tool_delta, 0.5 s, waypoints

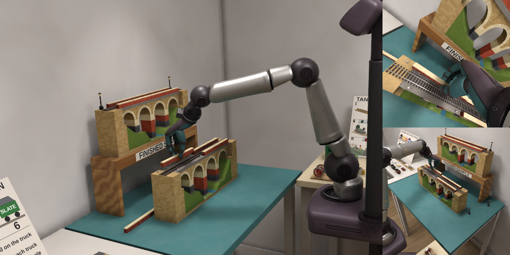R -78 445 1497, 4 100 -2, -86 4 51, 7, tips 15 36 124, 23 57 125, 6 57 126, -10 42 56, -22 42 51. Camera 643, -1 23 97, 100 6 0

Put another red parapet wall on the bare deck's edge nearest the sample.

R495500508501499498493t502521492i498490496m500489495r500499501l501500500
